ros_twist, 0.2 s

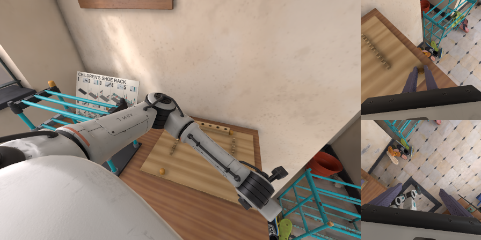R 300 -420 266, 0 0 -100, -57 -82 0, 128. L 466 -10 29, 46 -12 -88, -26 -96 0, 22. Base. Head 40 40. Camera 135 55 574, 59 49 -64, 64 -77 0

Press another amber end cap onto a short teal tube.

right_twist: {linear: {x: 0.000, y: 0.000, z: 0.000}, angular: {x: 0.00, y: 0.00, z: 0.00}}
right_gripper: {position: 0.128}
left_twist: {linear: {x: 0.000, y: 0.000, z: 0.059}, angular: {x: 0.00, y: 0.00, z: 0.00}}
left_gripper: {position: 0.000}
cmd_vel: {linear: {x: 0.000, y: 0.000}, angular: {z: 0.00}}
head: {pan: 0.00, tilt: 0.00}
